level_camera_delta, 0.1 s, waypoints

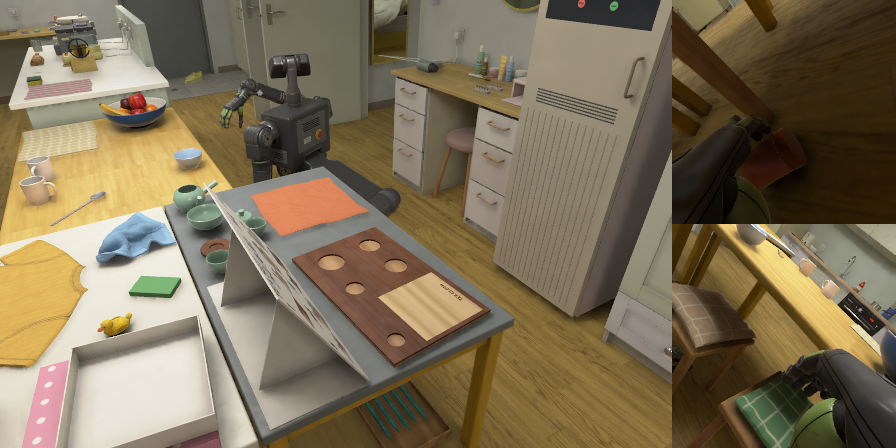R -538 744 2185, -16 96 -23, -53 -28 -80, 81, tips 15 -1 125, 21 95 126, 4 95 125, -13 96 121, -27 95 107. L -592 1416 1622, -8 100 -3, 45 6 89, 96, tips 15 36 106, 21 -129 107, 4 -131 108, -13 -131 104, -30 -124 85. Base. Camera 1444, -2 52 85, 100 3 0

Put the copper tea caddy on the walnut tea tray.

R501500500500500500499t500501500i500500500m500500500l500502500 L508494515500500500500t500500500i500500501m500500500r500501501l500500499 B500500500
